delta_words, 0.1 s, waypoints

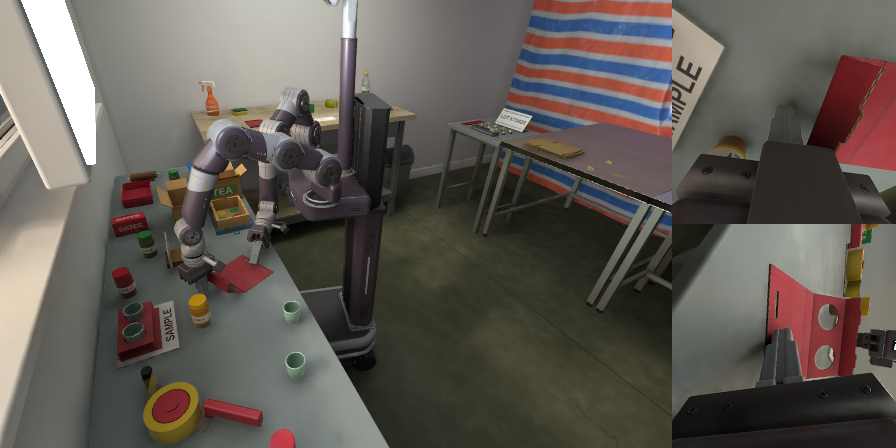R -270 760 950, -13 50 -86, -7 -87 -50, 0. L -391 750 785, 0 100 0, 58 0 81, 0. Base. Camera 775, 1 53 85, 100 -2 0

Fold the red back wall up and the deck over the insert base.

R right 2 down 11 away 1 tipaway 2 open 5 L left 2 near 1 tipaway 0 B500500500
